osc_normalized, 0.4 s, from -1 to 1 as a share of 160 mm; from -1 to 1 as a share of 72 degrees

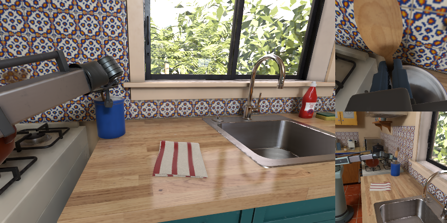R 864 -410 199, 87 31 -38, 40 -90 17, 9. Camera 139 -561 292, 95 -18 -26, -18 -98 2

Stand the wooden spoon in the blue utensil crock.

[0.004, 0.001, -0.016, 0.000, 0.000, 0.000, 0.99]
